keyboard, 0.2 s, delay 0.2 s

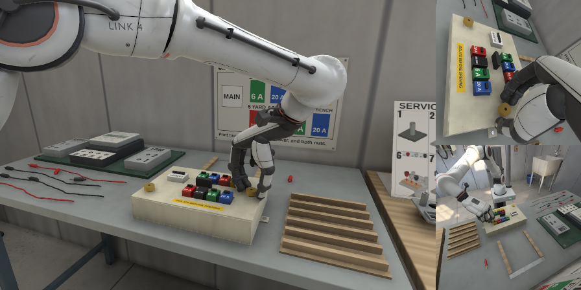R 81 283 547, 1 100 -1, -57 1 82, 36, tips 21 38 176, 34 95 178, 9 95 177, -14 57 94, -30 55 84. Base. Camera 1189, 0 30 95, 100 1 0

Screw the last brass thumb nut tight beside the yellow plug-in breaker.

> s1 x8 thumb 0 4 0 index 0 -4 0 middle 0 -4 0
